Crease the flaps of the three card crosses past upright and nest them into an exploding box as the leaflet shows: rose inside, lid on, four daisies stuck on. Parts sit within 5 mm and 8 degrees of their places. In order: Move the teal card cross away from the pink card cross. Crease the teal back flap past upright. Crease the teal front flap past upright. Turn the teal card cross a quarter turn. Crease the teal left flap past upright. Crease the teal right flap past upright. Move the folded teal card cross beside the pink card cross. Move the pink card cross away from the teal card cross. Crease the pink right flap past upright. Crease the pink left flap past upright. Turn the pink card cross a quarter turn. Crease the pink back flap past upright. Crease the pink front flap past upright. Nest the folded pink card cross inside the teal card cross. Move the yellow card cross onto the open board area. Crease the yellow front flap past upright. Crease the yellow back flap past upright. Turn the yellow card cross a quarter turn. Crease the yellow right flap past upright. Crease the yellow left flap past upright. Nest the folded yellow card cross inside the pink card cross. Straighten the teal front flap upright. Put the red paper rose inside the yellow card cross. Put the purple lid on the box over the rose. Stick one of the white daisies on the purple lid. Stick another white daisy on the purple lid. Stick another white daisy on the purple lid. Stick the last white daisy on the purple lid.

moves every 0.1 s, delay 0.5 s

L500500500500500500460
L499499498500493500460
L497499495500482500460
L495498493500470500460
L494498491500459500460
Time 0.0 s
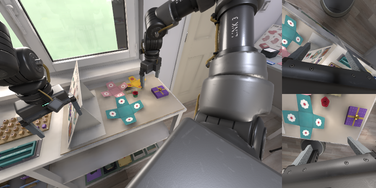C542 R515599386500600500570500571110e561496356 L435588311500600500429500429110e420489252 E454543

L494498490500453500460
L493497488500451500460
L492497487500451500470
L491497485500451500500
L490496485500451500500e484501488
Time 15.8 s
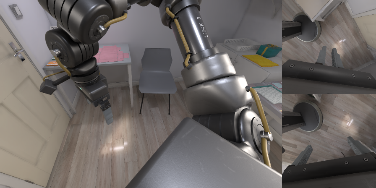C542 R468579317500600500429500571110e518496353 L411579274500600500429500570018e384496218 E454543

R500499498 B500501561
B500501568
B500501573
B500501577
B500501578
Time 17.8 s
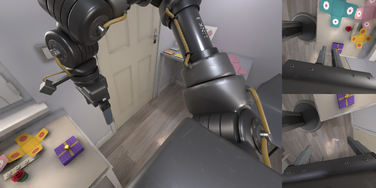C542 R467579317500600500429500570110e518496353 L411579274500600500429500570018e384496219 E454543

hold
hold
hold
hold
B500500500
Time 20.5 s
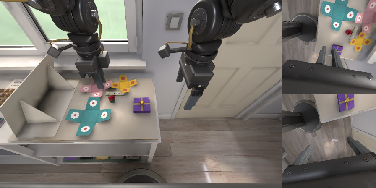C549 R537577318500600500501500600110e598494307 L467578329500600500505500600018e408495311 E500550

L478535520501526500500e490520507
L478535519500526500500e491521507
L478536519500526500500
L478535520501525500500
L478535520501526500500
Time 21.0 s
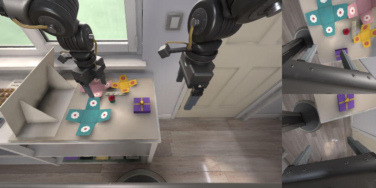C549 R537577318500600500501500600110e598494307 L455597340500600499550501587087e401509317 E500550

L478535519501526500500
L478535519501526500500e492529506
L478535519500526500500e493531506
L478535519500525500500e492533505
L482529516501522500500e495527504
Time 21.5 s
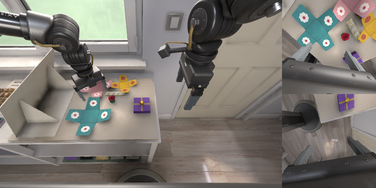C549 R537577318500600500501500600110e598494307 L443616350500600500584500555103e396521321 E500550

L487522512501516500500e499517503
L493512507501509500500
hold
hold
hold
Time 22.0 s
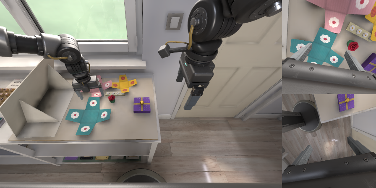C549 R537577318500600500501500600110e598494307 L432635360500600499599500511103e393536324 E500550

hold
hold
L500508499
L501516499
L501519499
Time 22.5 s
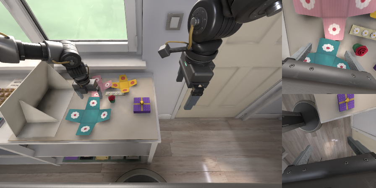C549 R537576318500600500501500600110e598494307 L429639363500600500600500500103e393538324 E500550

L500518500
L500517500
L500514500500501500500e499518501
L500508500
hold
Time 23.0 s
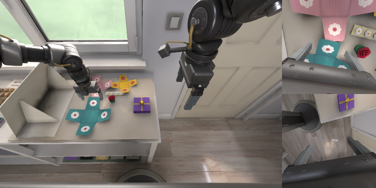C549 R537576318500600500501500600110e598494307 L430644363500600500600500500103e394541325 E500550

L500500500
hold
hold
hold
R500500500500500500460 L500500500500500500471
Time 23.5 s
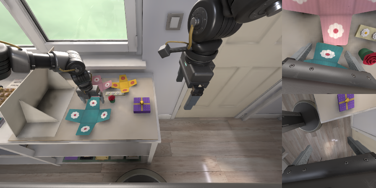C549 R537577318500600500501500600110e598494307 L430650363500600500600500499103e394547326 E500550

R500500500500500500460
R500500500500500500460
R500500500500500500460
R500500500500500500460
R500500499500500500460
R500500499500500500460
R500500500500500500466 L500499500500500500496
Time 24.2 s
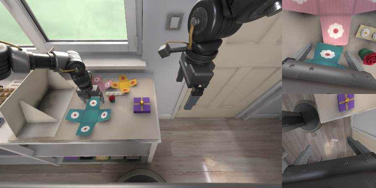C549 R537577318500600500501500600104e598494307 L430650363500600500600500499099e394547326 E500550

hold
L500500500
hold
hold
R496504500500500501500 L501495498500498500500
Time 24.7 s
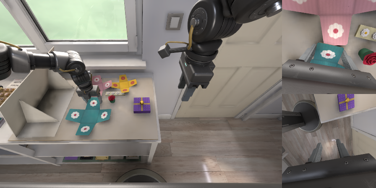C549 R537577318500600500501500600030e598494307 L430650363500600500600500499076e394547326 E500550

R490514502500500503500 L503487495500495500500
R482525504500500505500 L506485491500489500500
R476533506500500506500 L509492485499481500500
R472538507500500507500 L511498482499475500500
R471539508500500507500 L512500481500474500500
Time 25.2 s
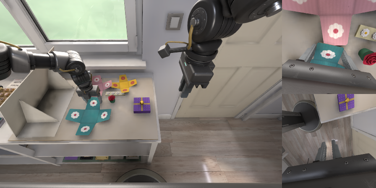C549 R537577318499600500501500600018e598494308 L430650362500600500600500500076e393547325 E500550

R471539507501500508500e485531522 L512500480500474500500
R471540506501500508500e485533521 L512500480500473500500
R472539507501500508500e486535519 L512500481500473500500
R471540507500500508500e486538518 L512500481499473500500
R471539507500500508500 L512500481499474500500
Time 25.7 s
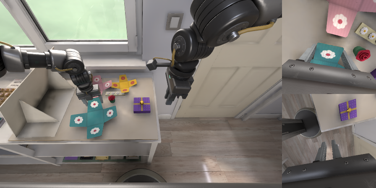C549 R526592321490600499501501600018e593504317 L434646356500600500595500530076e391546324 E500550

R471539507501500508500 L512500480500474500500
R472538507501500508500 L512500481500474500500
R472537507500500508500 L512500481500473500500
R475535507500500507500 L512500481499473500500e505503503
R481528506501500505500e491527504 L512500481500474500500e507500503
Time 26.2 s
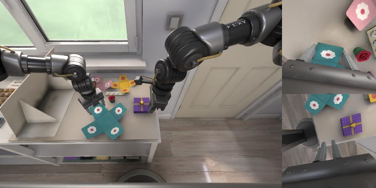C549 R509616325475597500501501600018e584527329 L441646345500600500567500574076e391549324 E500550

R488517503501500503500 L512501482500475500500
R494506501 L511503483500477500500
L508508486499483500500
L505512492499492500500
L502511497
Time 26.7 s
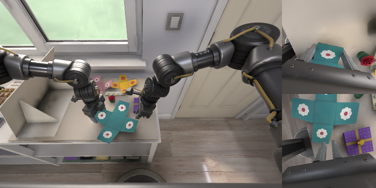C549 R496634328464593500501500600018e578546334 L447646334500600500525500597076e393551325 E500550

hold
hold
hold
L500500500501500500512
hold
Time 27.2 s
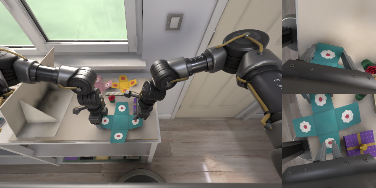C549 R494636329463593500501500600018e577548334 L450650329500600499500501600076e396556327 E500550

hold
hold
R495504499500500501500 L496495500500500499500
R485510499 L489488500500500498500
R476517499500500502500 L485486499499500493500
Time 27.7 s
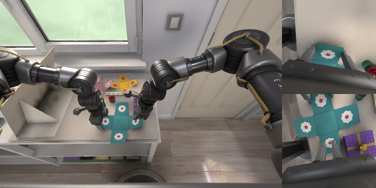C549 R494636329463593500501500600018e577548334 L450651329500600500500500600084e396556327 E500550

R469521500500500502500 L484492499499500487500
R471521500500500502500 L485497500500500483500
R480518500 L486498500500500482500
R491516500 L489498500500500485500
R497514499e494510499
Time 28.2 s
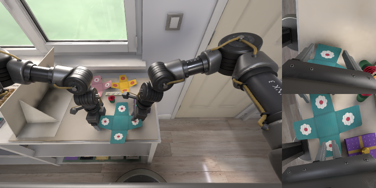C549 R490639328462592500501500600018e574551334 L447647329502600500500500600088e392554325 E500550

R500511500e497507499
R501506500e500502500
hold
hold
hold
